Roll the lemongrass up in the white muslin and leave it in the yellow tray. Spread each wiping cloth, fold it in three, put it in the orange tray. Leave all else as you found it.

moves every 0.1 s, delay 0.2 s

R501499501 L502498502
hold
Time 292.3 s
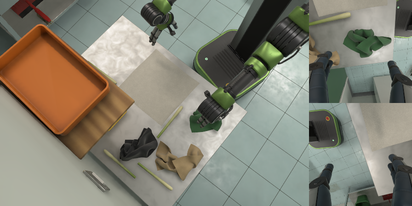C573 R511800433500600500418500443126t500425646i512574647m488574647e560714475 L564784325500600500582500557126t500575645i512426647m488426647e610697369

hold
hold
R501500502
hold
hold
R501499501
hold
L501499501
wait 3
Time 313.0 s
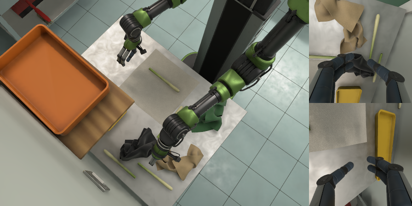C573 R460802394460580454448439440031t500475646i512523647m488524646e543728456 L503791282491599490441487421031t500525646i512477647m488477647e586726354

R457503477488500510500
R463502483491500509500
R473502489493500506500
R485501495496500504500
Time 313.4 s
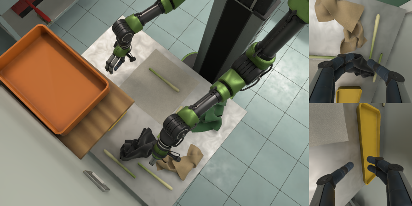C573 R445802385452568444455427449031t500475646i512523647m488524646e535730451 L503791282491599490441487421031t500525646i512477647m488477647e586726354

hold
hold
hold
hold
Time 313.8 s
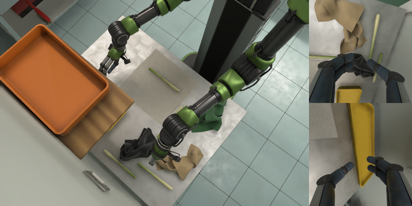C573 R441803383450564442458423452031t500475646i512523647m488524646e533730449 L503791282491599490441487421031t500525646i512477647m488477647e586726354

R501499500
hold
hold
R501499500
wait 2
R501499500e500503500 Le500503500
Re500504500
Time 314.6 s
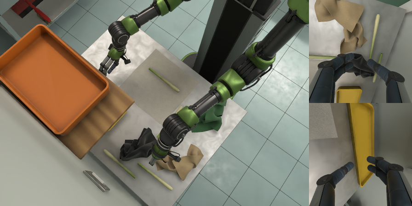C573 R441803383450564442458423452031t500475646i512523647m488524646e533730449 L503791282491599490441487421031t500525646i512477647m488477647e586726354

hold
Re501507501 Le500507500
Re501511501 Le500511500
R501499501e502514501 L501499501e500515500
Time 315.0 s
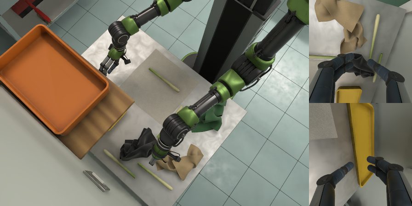C573 R441803383450564442458423452031t500475646i512523647m488524646e534731449 L503791282491599490441487421031t500525646i512477647m488477647e586727354

Re502515501 Le500516500
Re502517501 Le500517500
Re502519501 L501498500e500519500
Re502521501 Le499521499
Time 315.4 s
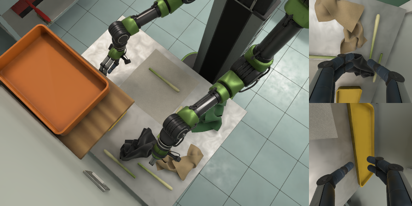C573 R441803383450564442458423451031t500475646i512523647m488524646e535737450 L503791282491599490441487421031t500525646i512477647m488477647e586733355

R501498500e502523501 Le499523499
Re501525501 Le499524499
Re501526501 Le498525499
Re500526500 Le497525498
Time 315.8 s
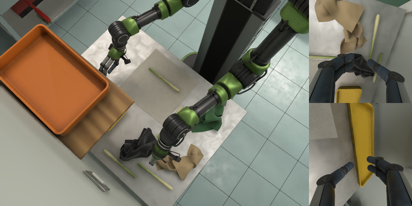C573 R441802383450564442458423451031t500475646i512523647m488524646e536744451 L503790282491599490441486421031t500525646i512477647m488477647e587740355

Re500526500 Le497525498
Re499526499 Le496525497
Re498526499 Le496525497
Re498526499 Le496524497
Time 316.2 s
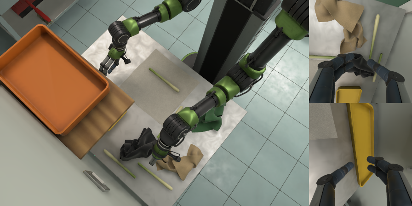C573 R441802383450564442458423451031t500475646i512523647m488524646e536753451 L503790282491599490441486421031t500525646i512477647m488477647e586749354

Re497526498 Le495524496
Re497526498 Le495524496
Re496527498 Le494524496
Re495527497 Le494524495
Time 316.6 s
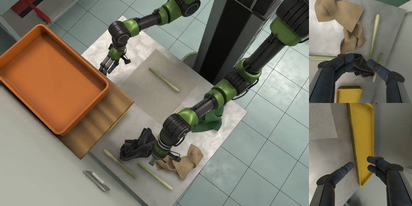C573 R441802383450564442458423451031t500475646i512523647m488524646e536762451 L503790282491599490440486421031t500525646i512477647m488477647e585758353

R500500500e495527497 Le493523495
R500500500e494527496 L501500501e493523495
Re494525496 Le493521495
Re494521497 Le494518495
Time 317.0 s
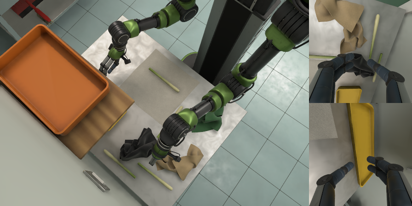C573 R441802383450564442458423452031t500475646i512523647m488524646e534772450 L503790282491599490441486421031t500525646i512477647m488477647e583766352

Re495517497 L500499500e494514496
Re496514498 Le495511496
R501500501
Re497509498 Le497507498
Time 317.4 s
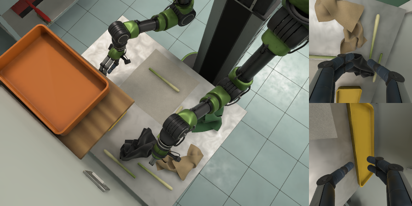C573 R441802383450564442458423452031t500475646i512523647m488524646e533778449 L503790282491599490440486421031t500525646i512477647m488477647e581772350

L501500501
R501500500
hold
L501500500
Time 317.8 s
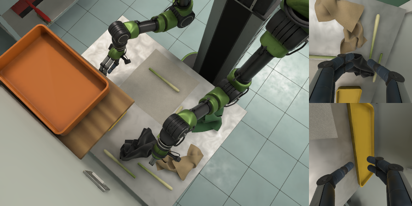C573 R441802383450564442458423452031t500475646i512523647m488524646e532781449 L503790282491599490440487421031t500525646i512477647m488477647e580773350

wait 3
L491503498499501500500
L479507494
L464512489499502500500
L453517485499502500500
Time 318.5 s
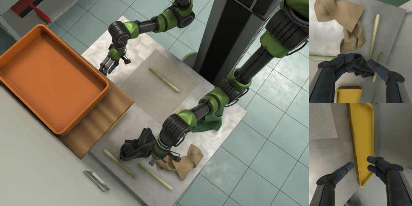C573 R441803383450564442458423452031t500475646i512523647m488524646e532780449 L501791281491599490440486421031t500525646i512477647m488477647e579773349

L447522483499503501500
L445526483499503501500
L449530484499503501500
L454532487
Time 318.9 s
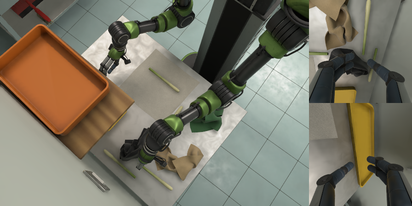C573 R441803383450564442458423451031t500475646i512523647m488524646e532780449 L485798276491599489438486423031t500525646i512477647m488477647e567766343

L462533490499502500500
L470532492500501500500
L480527494501501500500
L488520497501501500500
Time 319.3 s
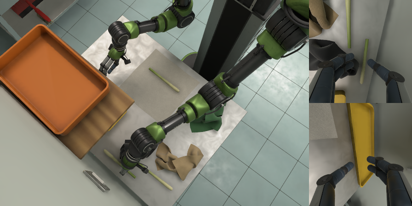C573 R441803383450564442458423452031t500475646i512523647m488524646e532780449 L469809271492599489436486424031t500525646i512477647m488477647e556756338

L495511499
L499504500500500500500
hold
hold
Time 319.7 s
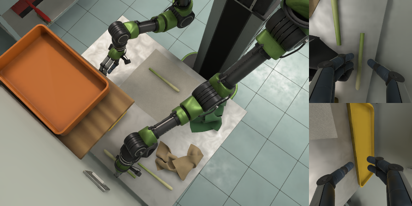C573 R441803383450564442458423452031t500475646i512523647m488524646e532780449 L464816270492599490435488425031t500525646i512477647m488477647e553752336

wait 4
L502499500
hold
hold
hold
L501502500
L501506499501500500500
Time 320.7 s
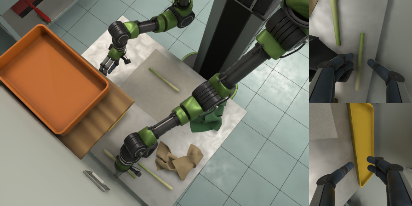C573 R441803383450564442458423452031t500475646i512523647m488524646e532780449 L465816270492599490435488425031t500525646i512477647m488477647e553752336

L501510498502500499500
L502513497502500498500
L502512497
L502509498501500499500
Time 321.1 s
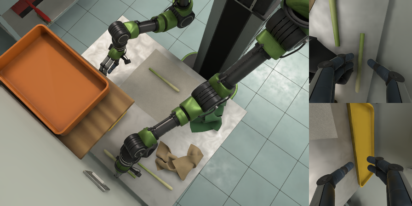C573 R441803383450564442458423452031t500475646i512523647m488524646e532780449 L465818269493599492435489425031t500525646i512477647m488477647e551750334

L501504499
hold
hold
hold
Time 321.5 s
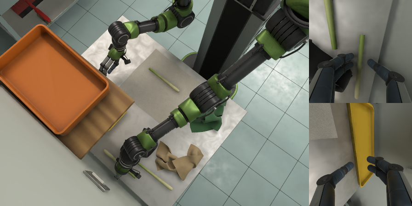C573 R441803383450564442458423452031t500475646i512523647m488524646e532780449 L465822269494600493435491424031t500525646i512477647m488477647e550748333

L502500501t500495500i500505500m500505500
L501501501i500506500m500506500
Lt500495500i500506500m500506500
L501501500t500495500i500506500m500506500
Lt500495500i500506500m500506500
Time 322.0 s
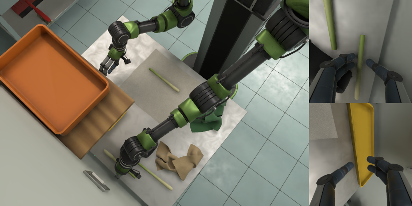C573 R441803383450564442458423452031t500475646i512523647m488524646e532780449 L465822269494600493435491424021t500520646i512482647m488482647e549748333

Lt500495500i500506500m500505500
Lt500495500i500506500m500505500
Lt500495500i500505500m500505500
Lt500498499i500502499m500501499
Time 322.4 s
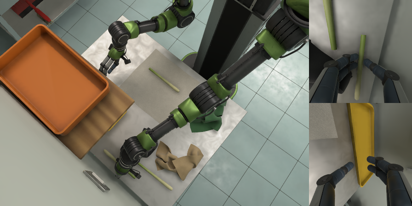C573 R441803383450564442458423452031t500475646i512523647m488524646e532780449 L465822269494600493435491424010t500515646i512488647m488488647e549747332

Lt500494497i500504498m500504498
Lt500490495i500507496m500507496
Lt500489495i500508497m500508497
Li500508497
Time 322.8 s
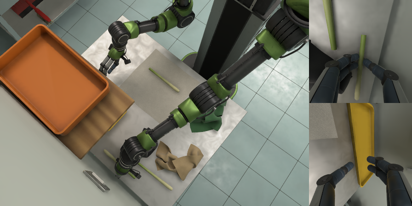C573 R441803383450564442458423452031t500475646i512523647m488524646e532780449 L465822269494600493435491424008t500514645i512489646m488488646e549747332

hold
L502498501m500508497
L502495501
L502489501
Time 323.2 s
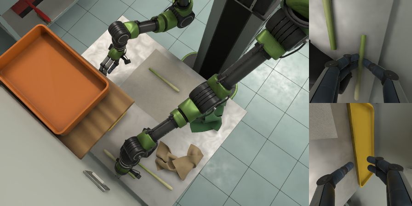C573 R441803383450564442458423452031t500475646i512523647m488524646e532780449 L465822269494600493435491424007t500513645i512489646m488488646e549748332

L503481502
L506472503499500501500
L510463506498500502500
L518464514
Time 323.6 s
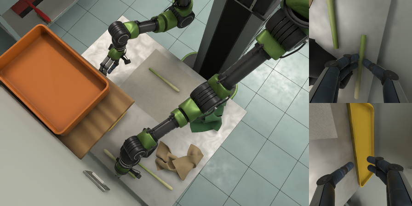C573 R441803383450564442458423452031t500475646i512523647m488524646e532780449 L465817269494600493435491424007t500513645i512489646m488488646e552751334

L527472526499501501500
L535483538
L539491546501501499500
L540496550
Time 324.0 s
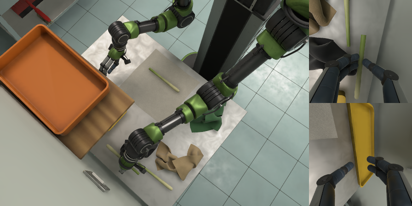C573 R441803383450564442458423452031t500475646i512523647m488524646e532780449 L473807276492599491435488425007t500513645i512489646m488488646e561762341

L540498552
L540499552501500498500
L539499552502500498500
L538500553
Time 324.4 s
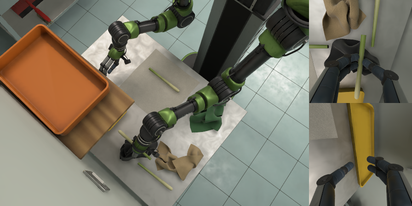C573 R441803383450564442458423452031t500475646i512523647m488524646e532780449 L487806293493599491434489425007t500513645i512489646m488488646e575772353

L537501554502500498500
L534502556t500492497i500509497
L530502558502500498500
L525504560
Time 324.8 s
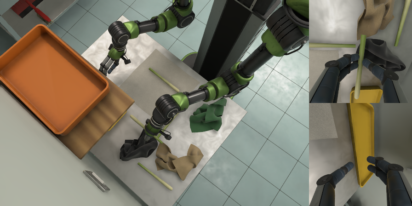C573 R441803383450564442458423452031t500475646i512523647m488524646e532780449 L499806312494600493434491425007t500513645i512489646m488488646e589778363

L522505561502500498500
L520506561502500498500
L519506562
L519507562502500499500
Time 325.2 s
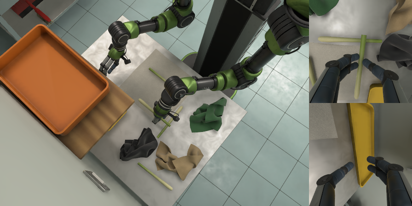C573 R441803383450564442458423452031t500475646i512523647m488524646e532780449 L508807333496600494434493425007t500513645i512489647m488489646e601780370

L520507561502500499500
L520508561503500498500
L521509560503500498500
L522511560503500498500
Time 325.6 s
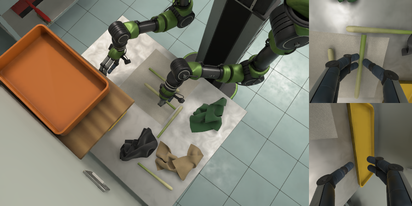C573 R441803383450564442458423452031t500475646i512523647m488524646e532780449 L514810354497600496434495425007t500513645i512489647m488489646e610781372

L522513559503500498500
L519515551503500498500
L514517538503500498500
L509518524503500498500
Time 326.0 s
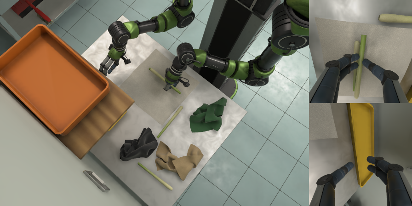C573 R441803383450564442458423452031t500475646i512523647m488524646e532781448 L522814374499600499434499425007t500513645i512489647m488489646e615781371

L505517513
L502514506
L501511502
L501507501
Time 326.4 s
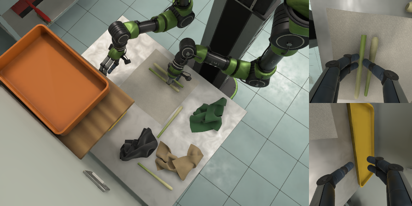C573 R441803383450564442458423452031t500475646i512523647m488524646e532781448 L524820380501600501434502425007t500513645i512489647m488489646e616780370

hold
hold
hold
Lt500494498i500507497m500506498
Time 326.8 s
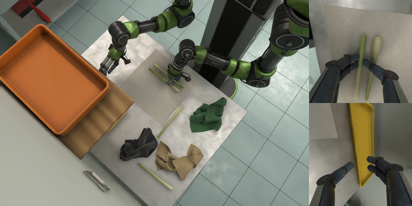C573 R441803383450564442458423452031t500475646i512523647m488524646e532781448 L524822380501600501434502425007t500513645i512489647m488489646e617780370

Lt500498499i500502499m500502499
Lt500501500i500499500m500499500
Lt500502500i500498500m500498500
Lt500503500i500497500m500497500
Lt500503500i500497500m500496500
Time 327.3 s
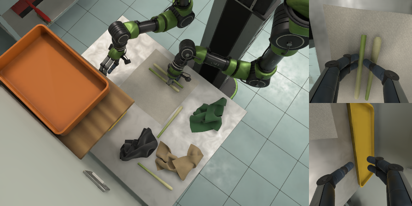C573 R441803383450564442458423452031t500475646i512523647m488524646e532781448 L524822380501600501434502425010t500515645i512488647m488487646e617780370

Li500497500m500497500
hold
Lt500501500
hold
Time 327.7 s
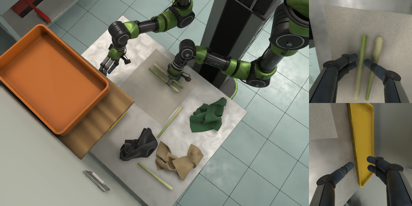C573 R441803383450564442458423452031t500475646i512523647m488524646e532781448 L524822380501600501434502425016t500517645i512485647m488484646e617780370

Lt500501500
hold
hold
hold
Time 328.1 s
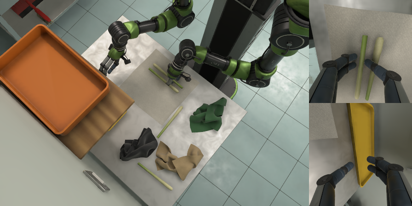C573 R441803383450564442458423452031t500475646i512523647m488524646e532781448 L524822380501600501434502425017t500518645i512484647m488484646e617780370

Lt500499500i500498500m500499500
L501498501t500499500
L501493501t500500501
L501487500t500501500
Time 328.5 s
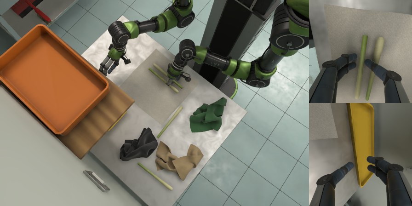C573 R441803383450564442458423452031t500475646i512523647m488524646e532781448 L524822380501600501434502425018t500518645i512483647m488483646e617780370

L500483500t500501500
L500484500
L501489501
hold
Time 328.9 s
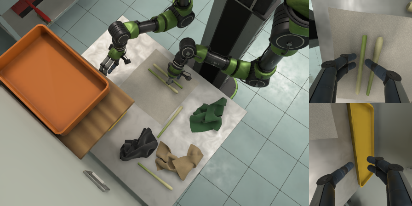C573 R441803383450564442458423452031t500475646i512523647m488524646e532781448 L524817380501600501434502425019t500519645i512482647m488483646e616780370

hold
hold
L500495490499499501500t500502500i500498500m500498500
L499490479t500505500i500495500m500495500
L499483463498497501500
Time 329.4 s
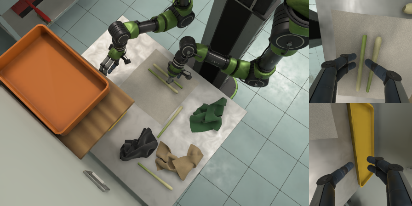C573 R441803383450564442458423452031t500475646i512523647m488524646e532781448 L524816380501600501434502425019t500519645i512482647m488483646e615781370

L498480452498496502500
L497482443498496502500
L497487439498496502500
L497491436498497501500
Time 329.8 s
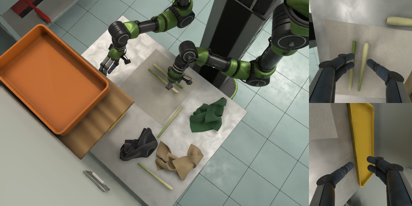C573 R441803383450564442458423452031t500475646i512523647m488524646e532781448 L523810367500600500437500423028t500523645i512478647m488478647e616780372

L497493436498497501500
L497494436
L497495436498498501500
L497496436498498501500
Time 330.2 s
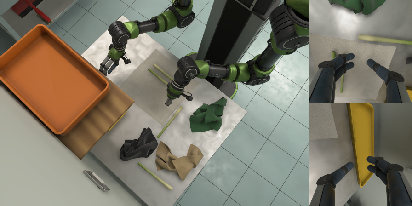C573 R441803383450564442458423452031t500475646i512523647m488524646e532781448 L521807345499600499440498420029t500524645i512477647m488478647e612781373

L497496436498498501500
L496497436499498501500
L494497436499498501500
L492498436498497501500
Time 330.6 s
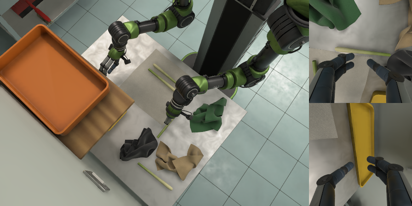C573 R441803383450564442458423452031t500475646i512523647m488524646e532780449 L519806323498600498441497419029t500524645i512477647m488478647e604781370

L491498437
L489498437498498501500
L487499438499498501500
L484502439
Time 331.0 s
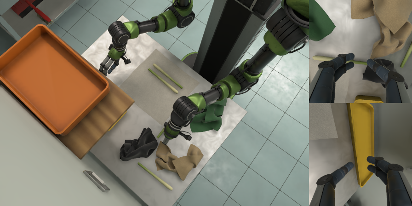C573 R441803383450564442458423452031t500475646i512523647m488524646e532780449 L516805300497600497444496417029t500524645i512477647m488478647e594779361

L483506439500499500500
L481510440
L480513442
L481517448500500500500
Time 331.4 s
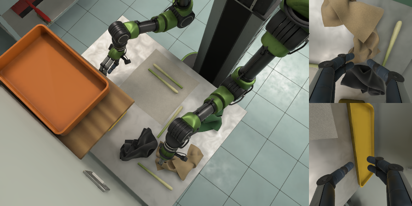C573 R441803383450564442458423452031t500475646i512523647m488524646e532780449 L510807279497600497445496417029t500524645i512477647m488478647e583774348

L484521456
L489521470500501499500
L494520484
L497519494500501500500
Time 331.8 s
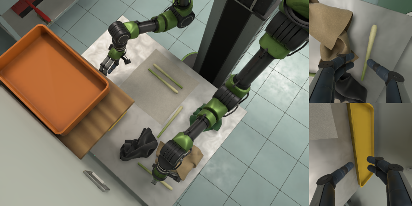C573 R441803383450564442458423451031t500475646i512523647m488524646e532780449 L504813261498600498445497416029t500524645i512477647m488478647e575767337

L499518498500501500500
L500515499
L500511500500501500500
L501506500
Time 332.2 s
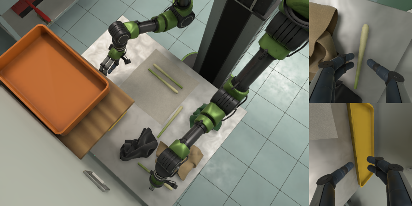C573 R441803383450564442458423452031t500475646i512523647m488524646e532780449 L502820258499600498444498417029t500524645i512477647m488478647e573765335

hold
hold
hold
L501500501t500495500i500506500m500505500
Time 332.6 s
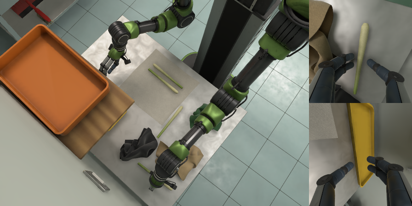C573 R441803383450564442458423452031t500475646i512523647m488524646e532780449 L502822258499600498443498418029t500524645i512477647m488478647e573765335

L501501501
Li500506500m500505500
Lt500495500i500506500m500505500
Li500506500m500505500
L500500501t500495500i500506500m500505500
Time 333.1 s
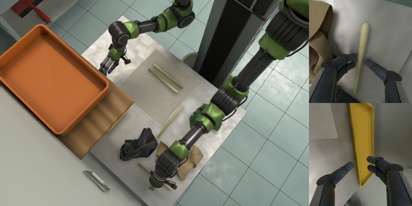C573 R441803383450564442458423452031t500475646i512523647m488524646e532780449 L502822258499600498443498418019t500519645i512483647m488483647e573765335

Lt500495500i500506500m500505500
Lt500499499i500502499m500501499
Lt500495498i500504498m500504498
Lt500491496i500507497m500507497
